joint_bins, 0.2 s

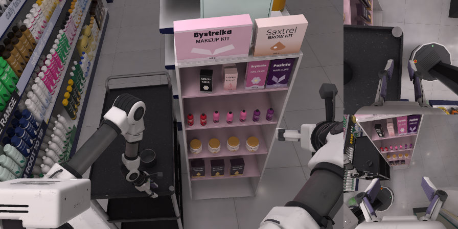R joints 169 10 82 23 -61 129, 590 -226 1558, 47 45 -76, 66 -75 -4, 96. L joints 101 9 126 -23 40 -34, 395 230 891, 24 -24 -94, -70 -71 0, 36. Torso joints 838. Camera 138 -306 2107, 41 50 -76, 69 -72 -10

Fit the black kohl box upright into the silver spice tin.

128 128 128 128 128 128 255 121 126 122 127 129 131 97 128
